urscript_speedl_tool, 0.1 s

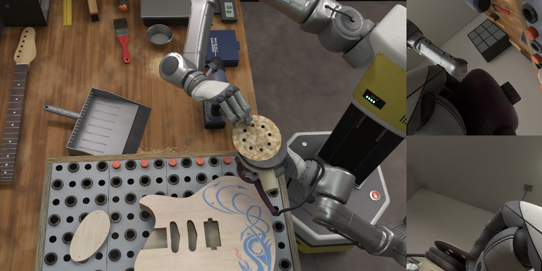R 161 890 528, 60 42 -68, 29 -91 -31, 0, tips 18 42 122, 19 57 124, 7 47 76, -11 44 67. L 166 991 477, -97 -1 -24, 24 1 -97, 25, tips 14 -24 132, 25 -69 134, 6 -61 134, -10 -80 130. Camera 1342, 6 87 49, 100 -7 0

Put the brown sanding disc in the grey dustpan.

speedl(in_tool([-0.002, 0.119, -0.074, 0.16, 0.02, 0.04]), a=5) # right
rq_move(254) # right
set_thumb([0.000, 0.000, 0.000]) # right
set_index([0.000, 0.000, 0.000]) # right
set_middle([0.000, 0.000, 0.000]) # right
set_ring([0.000, 0.000, -0.017]) # right
speedl(in_tool([0.000, 0.000, 0.000, 0.00, 0.00, 0.00]), a=5) # left
rq_move(230) # left
set_thumb([0.000, 0.000, -0.010]) # left
set_index([0.000, 0.000, 0.000]) # left
set_middle([0.000, 0.000, 0.000]) # left
set_ring([0.000, 0.000, 0.000]) # left
